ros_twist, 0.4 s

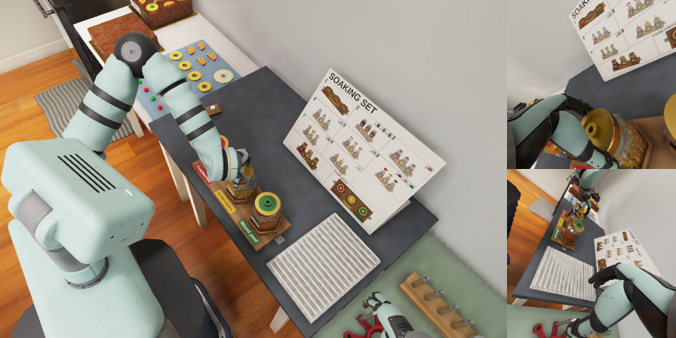R 442 -372 1052, 0 0 -100, 51 86 0, 67, tips 13 0 104, 20 79 106, 6 79 106. L 460 119 969, 1 0 -100, -80 -60 0, 76, tips 13 5 104, 20 -84 105, 5 -84 105. Base. Camera 189 -282 1745, 33 42 -84, 81 -59 2

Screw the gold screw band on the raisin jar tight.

right_twist: {linear: {x: 0.000, y: 0.002, z: 0.001}, angular: {x: 0.00, y: 0.00, z: 0.00}}
right_gripper: {position: 0.067}
right_thumb: {thumb_x: 0.000, thumb_y: 0.000, thumb_z: 0.000}
right_index: {index_x: 0.000, index_y: 0.000, index_z: 0.000}
right_middle: {middle_x: 0.000, middle_y: 0.000, middle_z: 0.000}
left_twist: {linear: {x: 0.001, y: 0.003, z: 0.000}, angular: {x: 0.00, y: 0.00, z: 0.00}}
left_gripper: {position: 0.066}
left_thumb: {thumb_x: -0.001, thumb_y: -0.013, thumb_z: 0.000}
left_index: {index_x: 0.000, index_y: 0.011, index_z: 0.000}
left_middle: {middle_x: 0.000, middle_y: 0.013, middle_z: 0.000}
cmd_vel: {linear: {x: 0.000, y: 0.000}, angular: {z: 0.000}}
